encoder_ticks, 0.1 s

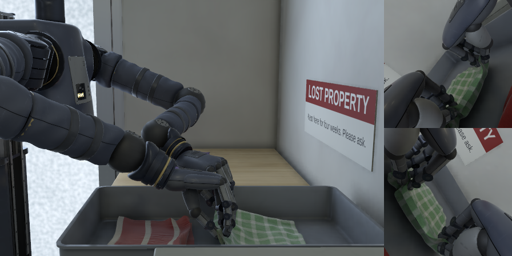R joints 73 83 -108 131 -6 -45 73, 476 -322 58, 42 -19 -89, 87 34 34, 0, tips 15 35 124, 22 49 125, 5 48 126, -12 47 121, -28 48 110. L joints 69 1 -101 100 3 -69 80, 469 -202 58, 42 -18 -89, -69 57 -44, 0, tips 17 -45 124, 23 -55 127, 4 -51 125, -12 -47 122, -27 -49 110. Torso joints 654. Base. Camera 473 -1061 355, -7 99 -15, 100 7 0
2884,2993,823,3538,1982,1541,2882,0,15,35,124,22,49,125,5,48,126,-12,47,121,-28,48,110,2830,2054,897,3189,2081,1261,2955,0,17,-45,124,23,-55,127,4,-51,125,-12,-47,122,-27,-49,110,654,0,0,2048

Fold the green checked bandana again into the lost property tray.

2843,2997,801,3539,1901,1536,2938,0,18,65,111,19,31,117,4,39,121,-12,47,122,-28,48,110,2798,2048,872,3190,2042,1250,2977,0,19,-71,110,19,-36,118,5,-42,121,-12,-47,122,-27,-49,110,655,0,0,2048
